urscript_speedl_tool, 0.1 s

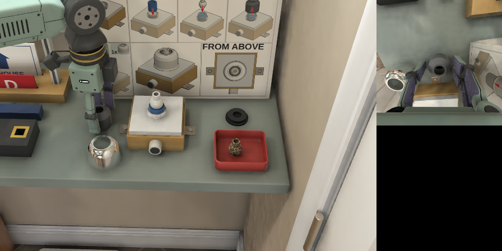R -173 660 668, 0 100 0, 13 0 99, 60. Camera 691, 1 72 69, 100 -1 0

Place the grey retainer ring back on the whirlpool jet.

speedl(in_tool([0.000, 0.001, 0.006, 0.00, 0.00, 0.00]), a=5)
rq_move(127)
